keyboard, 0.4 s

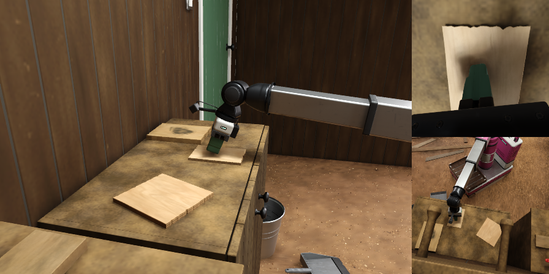R 23 361 915, -35 94 2, 7 0 100, 0. Camera 387, 0 33 94, 100 0 0

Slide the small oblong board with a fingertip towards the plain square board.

> a53 s12
